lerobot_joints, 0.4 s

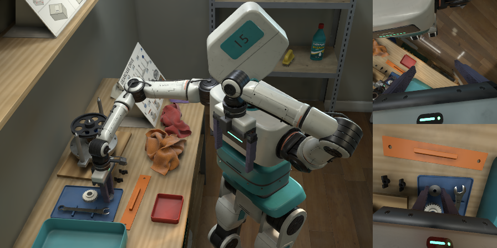R joints 84 54 -102 84 88 -73 80, 505 -350 25, 0 0 -100, 76 65 0, 39. L joints 156 36 -104 107 -33 101 -110, 272 139 447, 0 0 -100, 0 100 0, 128. Torso joints 392. Base. Camera 951 866 1330, -46 -65 -61, -80 60 -4
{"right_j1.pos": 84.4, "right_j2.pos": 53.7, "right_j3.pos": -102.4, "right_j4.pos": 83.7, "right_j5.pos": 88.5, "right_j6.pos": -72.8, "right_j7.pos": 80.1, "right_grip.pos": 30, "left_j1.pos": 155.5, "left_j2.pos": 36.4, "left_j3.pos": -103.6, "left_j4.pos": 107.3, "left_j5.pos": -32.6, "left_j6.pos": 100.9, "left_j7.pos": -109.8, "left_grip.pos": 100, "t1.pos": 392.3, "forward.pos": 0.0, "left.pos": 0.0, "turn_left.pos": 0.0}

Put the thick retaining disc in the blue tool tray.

{"right_j1.pos": 83.3, "right_j2.pos": 53.3, "right_j3.pos": -102.4, "right_j4.pos": 83.1, "right_j5.pos": 88.0, "right_j6.pos": -71.6, "right_j7.pos": 79.9, "right_grip.pos": 23, "left_j1.pos": 155.5, "left_j2.pos": 36.4, "left_j3.pos": -103.6, "left_j4.pos": 107.3, "left_j5.pos": -32.6, "left_j6.pos": 100.9, "left_j7.pos": -109.8, "left_grip.pos": 100, "t1.pos": 392.2, "forward.pos": 0.0, "left.pos": 0.0, "turn_left.pos": 0.0}
